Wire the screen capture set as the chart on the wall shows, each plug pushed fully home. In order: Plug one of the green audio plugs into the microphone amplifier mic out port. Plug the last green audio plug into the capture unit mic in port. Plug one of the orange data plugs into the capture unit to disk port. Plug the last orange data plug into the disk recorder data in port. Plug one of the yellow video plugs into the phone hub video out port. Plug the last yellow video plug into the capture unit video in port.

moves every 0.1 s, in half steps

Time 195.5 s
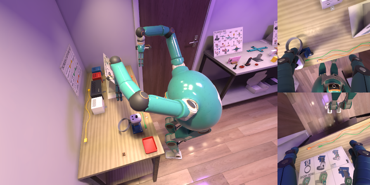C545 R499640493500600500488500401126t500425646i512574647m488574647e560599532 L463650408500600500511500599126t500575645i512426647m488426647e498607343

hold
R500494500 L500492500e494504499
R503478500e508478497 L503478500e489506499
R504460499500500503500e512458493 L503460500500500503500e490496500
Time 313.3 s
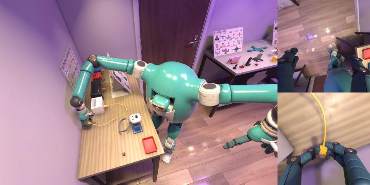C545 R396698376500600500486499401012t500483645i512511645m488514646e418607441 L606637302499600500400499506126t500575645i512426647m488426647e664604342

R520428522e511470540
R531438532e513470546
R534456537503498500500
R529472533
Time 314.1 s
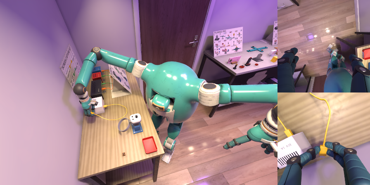C545 R404681386500600500487500401012t500483645i512511646m488514646e421601455 L606637302500600500400500507126t500575645i512426647m488426647e664604342

hold
R511500520
R525500544500498500500
R538496567
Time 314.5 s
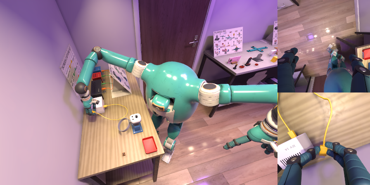C545 R406681388500600501487501401012t500483645i512511646m488514646e422602460 L606637302500600500400500507126t500575645i512426647m488426647e664604342

R545496582499498498500
R545498589500496500500
R542502592500496500500
R532504595500496500500
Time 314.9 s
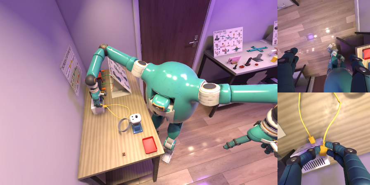C545 R416681409499600500489500401012t500483645i512511646m488514646e430606480 L606637302499600500400499507126t500575645i512426647m488426647e664604342

R522508598502496499500e561534592
R510514599502496499500e566538586
R500522597502496499500
R492526596500494500500
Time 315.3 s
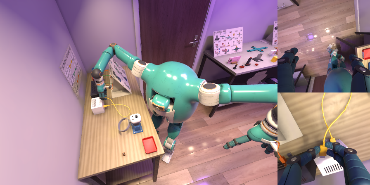C545 R419683427500600500492500400012t500483645i512511646m488514646e444613499 L606637302499600500400499506126t500575645i512426647m488426647e664603342

R486532595500492500500
R481536592502492499500e560496539
R480540590502488499500e549470523
R478536581499474498500t500511496i500493497m500491497e537458511
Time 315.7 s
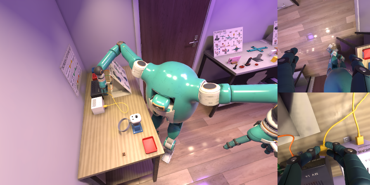C545 R417690447501600500498500400012t500483645i512511646m488514646e458612508 L606637302499600500400499507126t500575645i512426647m488426647e664603342

R479532573496458498500t500510496i500494497e525462503
R481526559496452498500e513466497
R485520548498454497500t500511496i500493497e503468490
R489514534498464497500t500510497i500494498e497472490
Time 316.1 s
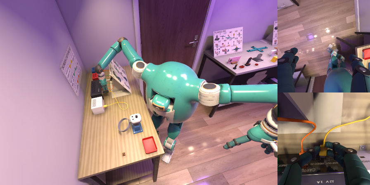C545 R413697462503600497527497404012t500483645i512511645m488514646e461605507 L606637302499600500400500507126t500575645i512426647m488426647e664604342

R492510522499476498500e495480491
R496504511498488501500e496488495
R500502503500496500500
hold
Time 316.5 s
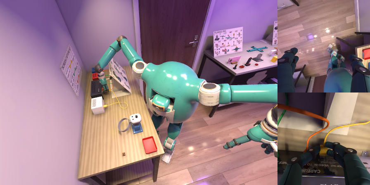C545 R411698466504600497541495409012t500483645i512511646m488514646e460602506 L606637302499600500400499506126t500575645i512426647m488426647e664603342

hold
hold
R496500501499498498500
R490500500497496500500
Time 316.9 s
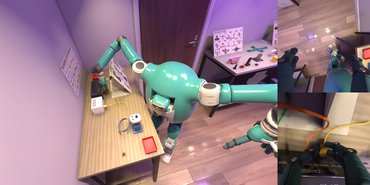C545 R411699466505600496542495409012t500483645i512511646m488514646e460602506 L606637302500600500400500507126t500575645i512426647m488426647e664603342

R489500499
R489500499
R488500497
R489500496
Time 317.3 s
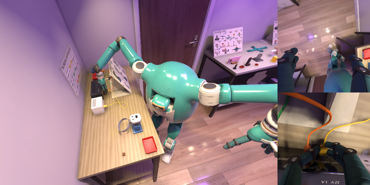C545 R408699466505600496543494410012t500483645i512511646m488514646e458602505 L606637302500600500400500507126t500575645i512426647m488426647e664603342

R489500496
R488500497t500512495i500492497m500489496
R485500497t500514494i500490496m500488495
R481500495500500503500t500515494i500489496m500487495
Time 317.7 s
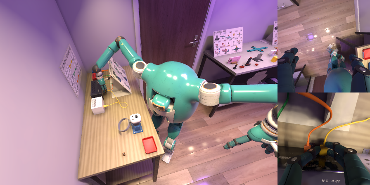C545 R407699466505600496543494410012t500484645i512511646m488514646e457603505 L606637302499600500400499507126t500575645i512426647m488426647e664603342

R479500493498500504500
R477500493
R479500493498500504500m500486495
R481500495499500506500
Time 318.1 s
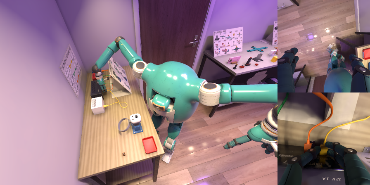C545 R406699466505600496543494410011t500484645i512512646m488514647e456603504 L606637302499600500400499507126t500575645i512426647m488426647e664603342

R483500495
R489500496500500503500
R492500496498500501500
R496500498500500500500
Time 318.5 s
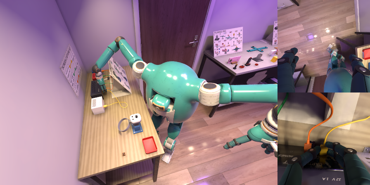C545 R406699466504600496543494410011t500485645i512512646m488514647e457603504 L606637302499600500400499506126t500575645i512426647m488426647e664603342

R499500498500500500500
R502500499
R504500499
R506500501
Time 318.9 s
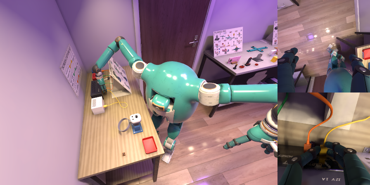C545 R406699466504600496543495410011t500484645i512511646m488514647e457602505 L606637302500600500400500506126t500575645i512426647m488426647e664603342

R506500501500500497500t500514494i500490496m500487495
Rt500515493i500489495m500486494
hold
Rm500486495
hold
R503500500t500511496i500495498m500491497
R503498500t500501499i500504500m500500499
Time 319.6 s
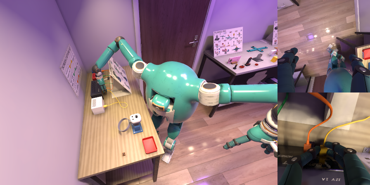C545 R406699465505600496543494410012t500483645i512511646m488514647e457602504 L606637302500600500400500507126t500575645i512426647m488426647e664603342

R504490499t500495501i500510501m500507500
R507480499500500500500t500494501i500510501m500507500
R508466501t500495500m500506500
R509458498t500498500m500503500
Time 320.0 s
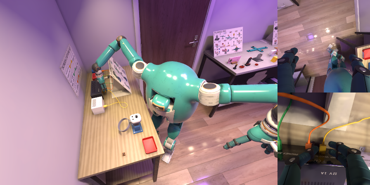C545 R408693466505600496543494410026t500477646i512520647m488521647e459602506 L606637302500600500400500507126t500575645i512426647m488426647e664603342

R515466468501506502500m500501500e510498503
R522482434502514503500e488500492
R529488411505518503500e471498482
R532486403505520503500t500496500i500504500m500504500e460498476
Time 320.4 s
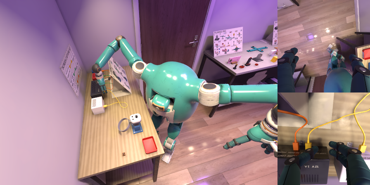C545 R413689451502600498533498406027t500477646i512521647m488521647e458601504 L606637302500600500400500507126t500575645i512426647m488426647e664604342

R535478400504518505500t500488500i500512500m500512500e455500472
R535468403502514503500e452504469
R535458409501510502500
R534454414
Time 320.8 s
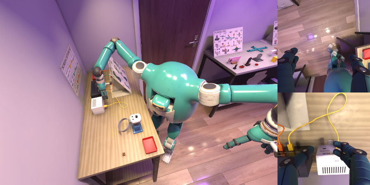C545 R420681431499600501524501403049t500466646i512532647m488532647e448601498 L606637302500600500400500507126t500575645i512426647m488426647e664604342

R532450421
R529452431
R522462447
R514474463
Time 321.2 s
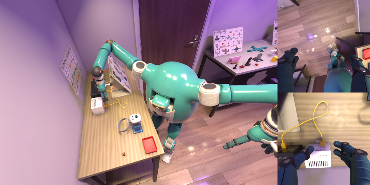C545 R425672417499600500524501403050t500466646i512533647m488533647e439602490 L606637302500600500400500507126t500575645i512426647m488426647e664604342

R506486482
hold
hold
hold
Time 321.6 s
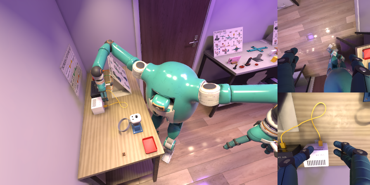C545 R426671416500600500524500403050t500466646i512533647m488533647e438602489 L606637302500600500400500507126t500575645i512426647m488426647e664604342

hold
hold
hold
hold
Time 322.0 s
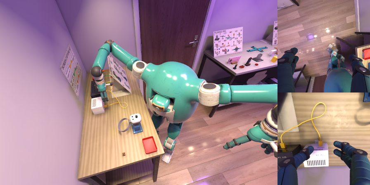C545 R426671416500600500524500403050t500466646i512533647m488533647e438602489 L606637302500600500400500507126t500575645i512426647m488426647e664604342

hold
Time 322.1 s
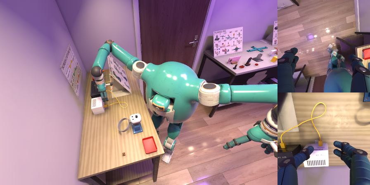C545 R426671416500600500524500403050t500466646i512533647m488533647e438602489 L606637302500600500400500507126t500575645i512426647m488426647e664604342

hold
R502500499
done
